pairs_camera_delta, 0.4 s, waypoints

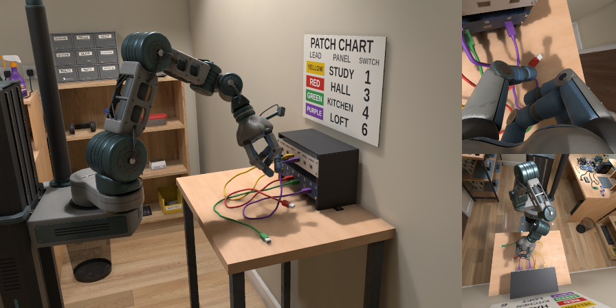R 117 42 1157, 46 88 -11, -65 25 -72, 17, tips 0 -18 158, -15 0 129, 0 18 158, 23 0 97. Base. Camera 1372, -4 -95 -30

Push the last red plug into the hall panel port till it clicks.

position x=-1 y=+4 z=-1 rotation rx=+0.3 ry=-27.0 rz=-8.4 grip=+1 index index_x=-3 index_y=+0 index_z=-3 middle middle_x=+0 middle_y=+0 middle_z=+0 ring ring_x=+1 ring_y=+0 ring_z=+2 | base forward=+0 left=+0 turn_left=+0.0
